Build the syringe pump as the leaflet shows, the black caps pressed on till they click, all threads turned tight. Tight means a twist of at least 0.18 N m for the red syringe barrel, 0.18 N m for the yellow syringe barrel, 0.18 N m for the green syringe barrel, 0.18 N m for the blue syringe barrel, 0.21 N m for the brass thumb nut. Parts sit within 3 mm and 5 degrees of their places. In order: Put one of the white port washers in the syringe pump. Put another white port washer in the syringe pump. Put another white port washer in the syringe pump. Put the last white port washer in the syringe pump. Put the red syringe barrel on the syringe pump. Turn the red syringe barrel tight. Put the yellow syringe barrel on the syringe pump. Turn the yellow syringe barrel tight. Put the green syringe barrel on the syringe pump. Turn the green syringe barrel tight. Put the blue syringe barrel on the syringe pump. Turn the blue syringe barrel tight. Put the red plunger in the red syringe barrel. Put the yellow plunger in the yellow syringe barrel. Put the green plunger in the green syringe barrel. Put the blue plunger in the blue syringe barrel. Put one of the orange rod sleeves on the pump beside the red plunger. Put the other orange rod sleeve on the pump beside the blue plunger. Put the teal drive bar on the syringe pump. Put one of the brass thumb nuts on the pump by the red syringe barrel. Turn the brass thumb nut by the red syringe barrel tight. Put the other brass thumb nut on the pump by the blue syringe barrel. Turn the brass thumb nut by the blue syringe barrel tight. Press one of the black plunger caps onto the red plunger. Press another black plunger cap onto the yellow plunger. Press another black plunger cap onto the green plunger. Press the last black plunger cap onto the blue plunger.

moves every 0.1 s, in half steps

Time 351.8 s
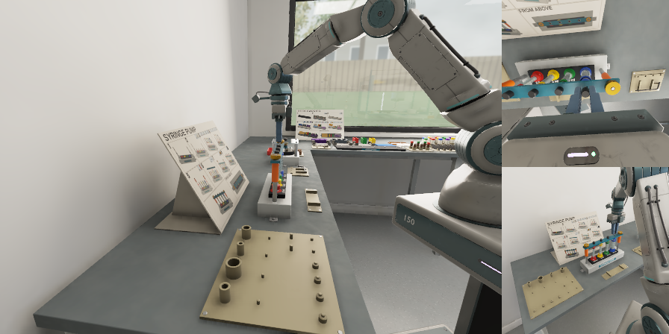C515 R526535476500600500517500599015e582450412

R500514500
R500514500
R500512500
R500508500
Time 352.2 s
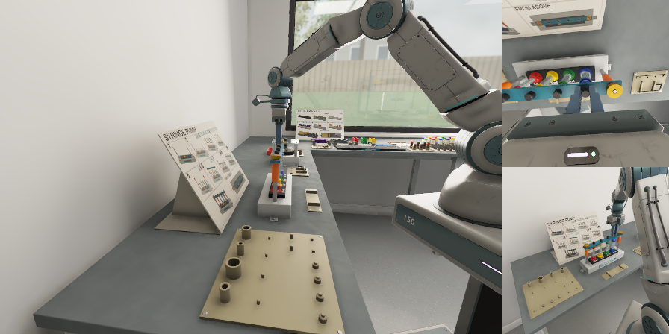C515 R526538476500600500517500599015e581450413

hold
hold
R500502500500500500513
R500500500
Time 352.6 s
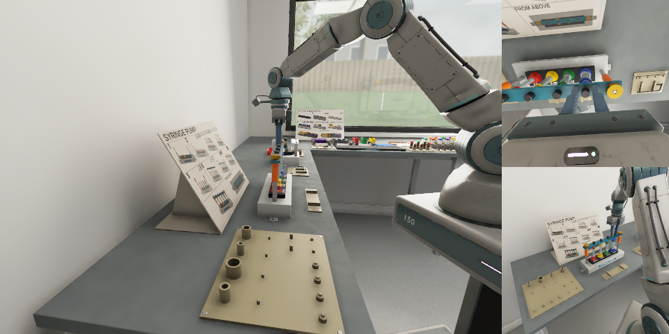C515 R526538476500600500517500599026e581450413

R500492500
R501482498
R500478500
R500480500
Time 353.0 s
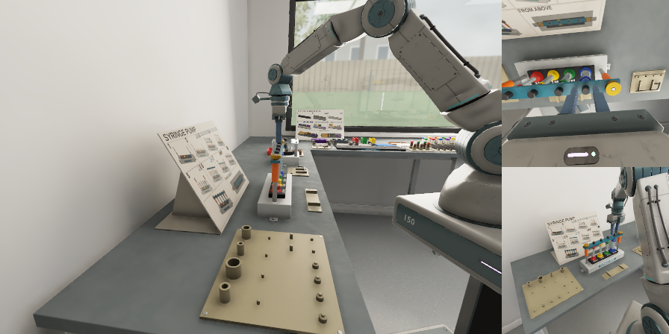C515 R526535476500600500517500599028e582450412

hold
hold
hold
R500500500500500500472
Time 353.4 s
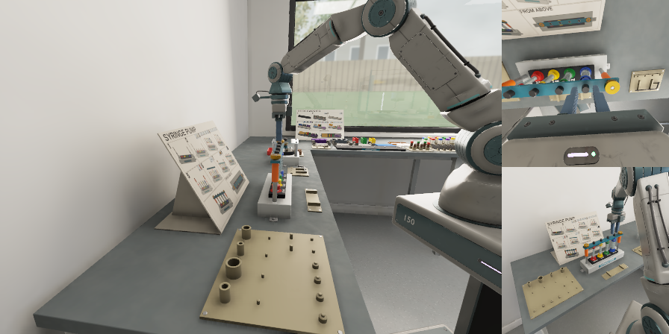C515 R526534476500600500517500599027e582449412

hold
hold
hold
R500502500
R500508500
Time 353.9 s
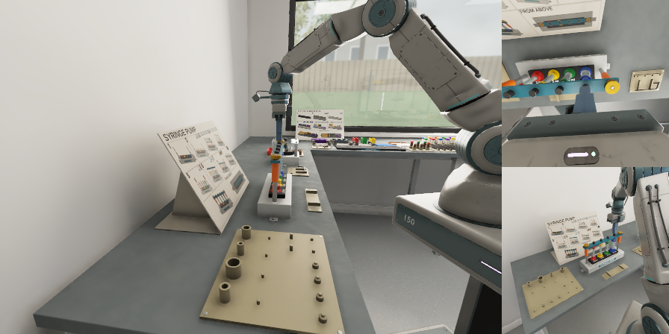C515 R527534476500600500517500599000e582449412

R500514500
R500518500
R500518500
R500524500
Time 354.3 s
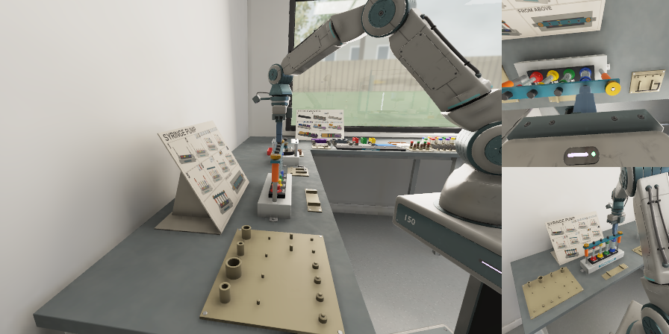C515 R526536476500600501517499599000e582450413

R500530500
R501536498
R499538497e487512500
hold
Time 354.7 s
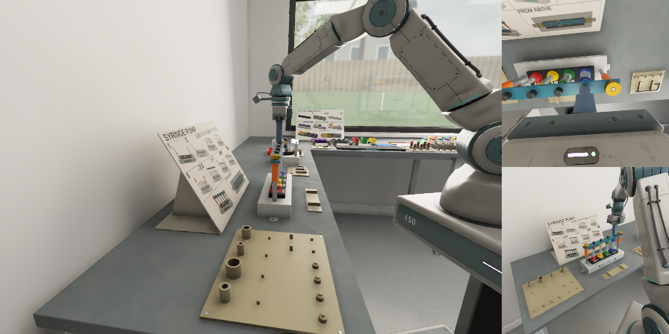C515 R526536476499600501517499599000e581450412

hold
R500538500
hold
R500528500
R500512500
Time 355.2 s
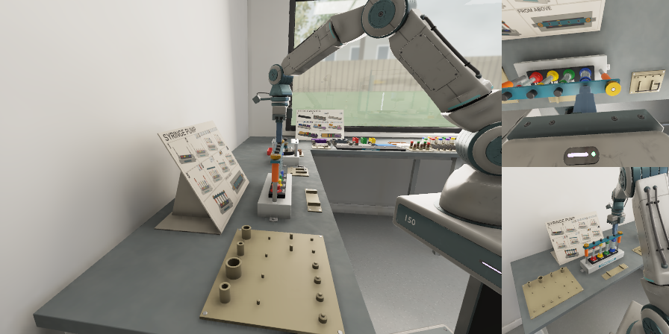C515 R526536476499600501517499599000e581450412

R500500500
R501490498
R501486498500500500528
hold
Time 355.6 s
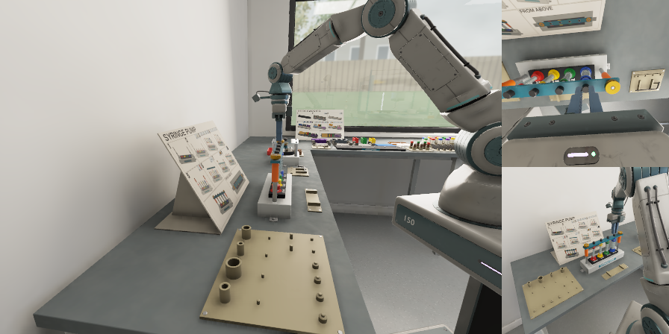C515 R527534476500600500517500599026e582450412

hold
hold
R500504500
R500512500
R500520500
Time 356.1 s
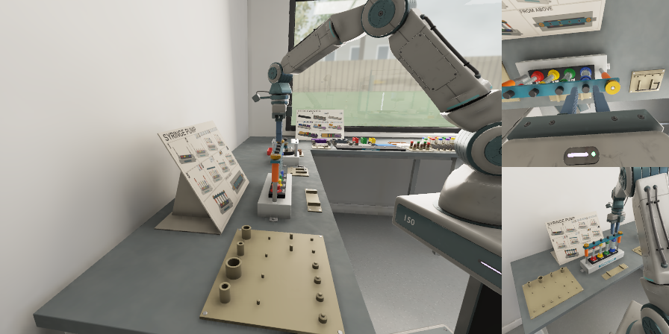C515 R526535476500600500517500599028e582450412

R500522500
R500516500
R500508500
hold
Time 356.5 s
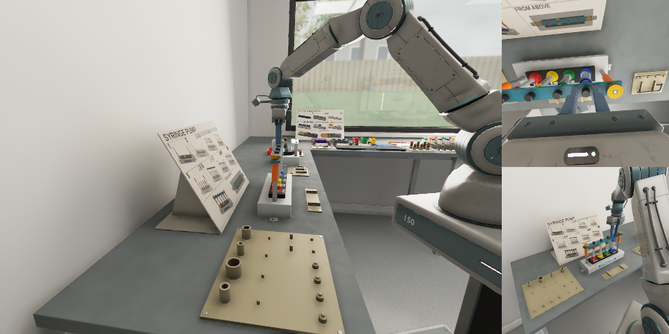C515 R526538476500600500517500599028e581450412

hold
R500500500500500500472
hold
hold
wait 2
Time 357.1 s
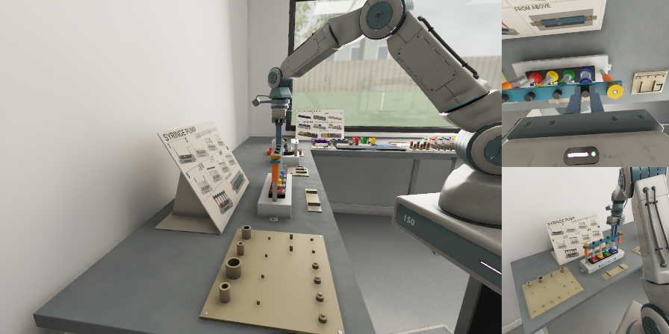C515 R526538476500600500517500599015e581450412

hold
R500498500
R500496500
hold
R500494500
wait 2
R500494500500500500519
hold
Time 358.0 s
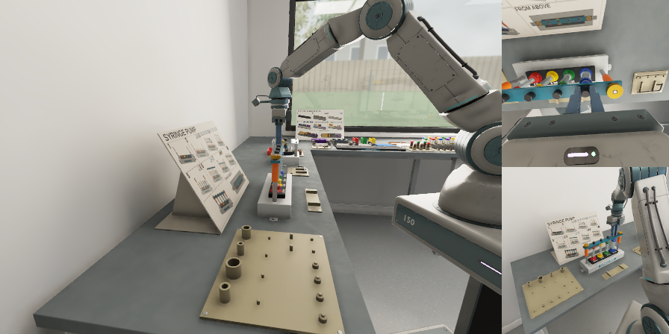C515 R526538476500600500517500599029e581450412

hold
hold
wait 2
R505488498
R513472498500500500540
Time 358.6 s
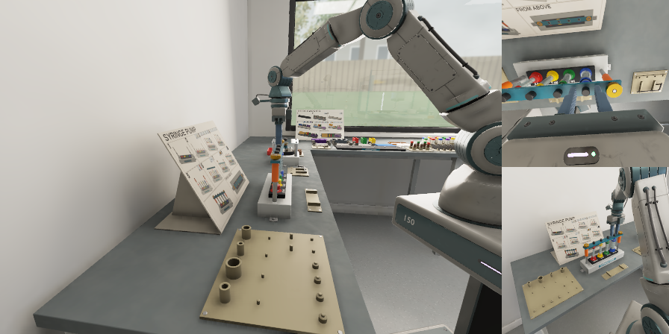C515 R527537476500600500517500599034e581450412

R532448495500500500540
R550430491500500500540
R563422489500500500536
R567428486
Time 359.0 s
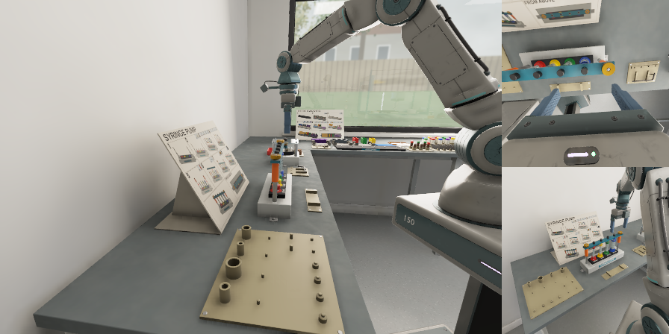C515 R536524474500600500517500599110e590443408

R553448490
R535468494
R514486499
hold
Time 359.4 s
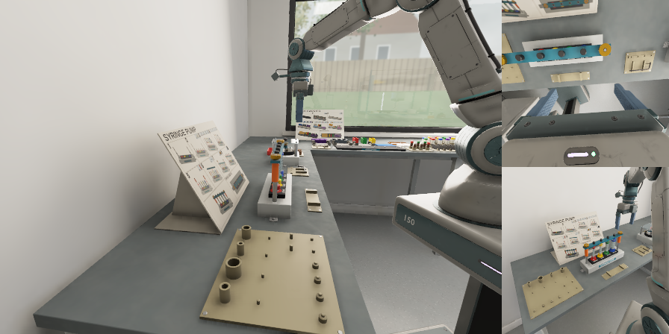C515 R544516473500600500517500599110e597439405

R500500500
hold
hold
hold
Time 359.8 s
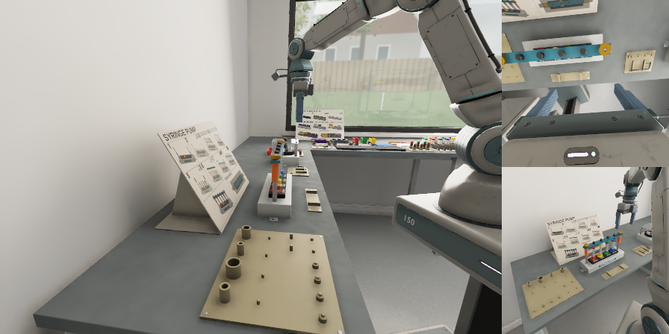C515 R544516473500600500517500599110e597439405

hold
hold
hold
hold
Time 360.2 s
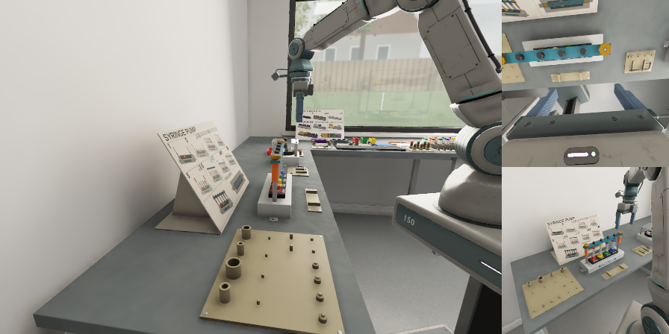C515 R544516473500600500517500599110e597439405

done
